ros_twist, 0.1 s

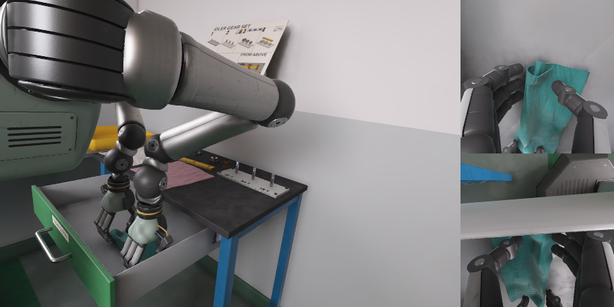R 266 -69 695, 0 1 -100, -100 -1 0, 42, tips 0 -30 145, 23 29 147, 0 29 146, -23 28 147. L 277 113 692, -1 1 -100, 100 -1 -1, 41, tips 0 30 145, 23 -28 147, 0 -28 147, -23 -28 147. Base. Camera -30 -536 1153, 76 60 -25, 64 -76 11

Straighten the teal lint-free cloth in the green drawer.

right_twist: {linear: {x: 0.000, y: 0.000, z: 0.000}, angular: {x: 0.00, y: 0.00, z: 0.00}}
right_gripper: {position: 0.034}
right_thumb: {thumb_x: 0.000, thumb_y: 0.012, thumb_z: 0.000}
right_index: {index_x: 0.000, index_y: -0.014, index_z: 0.000}
right_middle: {middle_x: 0.000, middle_y: -0.013, middle_z: 0.000}
right_ring: {ring_x: 0.000, ring_y: -0.013, ring_z: 0.000}
left_twist: {linear: {x: 0.000, y: 0.000, z: 0.000}, angular: {x: 0.00, y: 0.00, z: 0.00}}
left_gripper: {position: 0.031}
left_thumb: {thumb_x: 0.000, thumb_y: -0.012, thumb_z: 0.000}
left_index: {index_x: 0.000, index_y: 0.013, index_z: 0.000}
left_middle: {middle_x: 0.000, middle_y: 0.016, middle_z: 0.000}
left_ring: {ring_x: 0.000, ring_y: 0.013, ring_z: 0.000}
cmd_vel: {linear: {x: 0.000, y: 0.000}, angular: {z: 0.00}}
